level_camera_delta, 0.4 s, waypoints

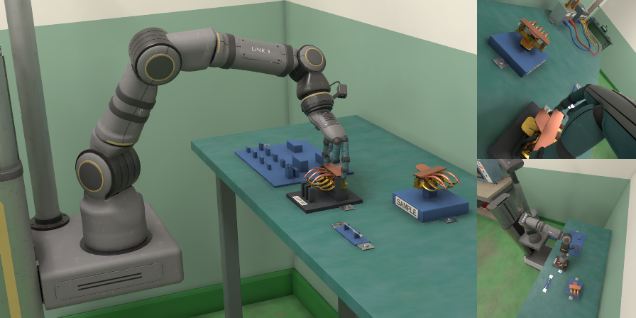R 163 534 1487, 0 100 3, 33 3 -94, 44, tips 13 0 105, 12 77 105, 6 38 53. Base. Camera 1399, -2 32 95, 100 5 0

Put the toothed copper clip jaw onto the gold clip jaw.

R499504499495500497485t501524499i501476498m500500501 B500500500
